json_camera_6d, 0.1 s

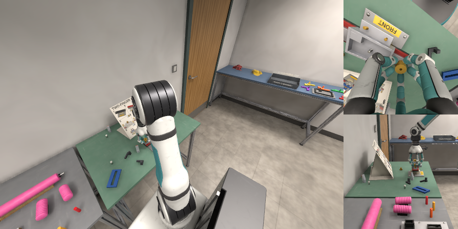R -189 179 832, 0 78 62, -92 24 -30, 33, tips 0 -24 146, 23 -7 146, 14 19 146, -15 20 146, -23 -8 146. Base. Camera 771, 0 -78 -63
{"arm": {"position": [-0.189, 0.179, 0.832], "rotation": [0.390, 0.574, -0.720, -0.921, 0.244, -0.303], "gripper": 0.033, "thumb": [0.000, -0.024, 0.146], "index": [0.023, -0.007, 0.146], "middle": [0.014, 0.019, 0.146], "ring": [-0.015, 0.020, 0.146], "little": [-0.023, -0.008, 0.146]}, "base": [0.000, 0.000, 0.000]}

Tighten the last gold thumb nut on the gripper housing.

{"arm": {"position": [-0.190, 0.179, 0.832], "rotation": [0.760, 0.404, -0.510, -0.650, 0.476, -0.592], "gripper": 0.033, "thumb": [0.000, -0.024, 0.146], "index": [0.023, -0.007, 0.146], "middle": [0.014, 0.020, 0.146], "ring": [-0.015, 0.020, 0.146], "little": [-0.024, -0.008, 0.147]}, "base": [0.000, 0.000, 0.000]}
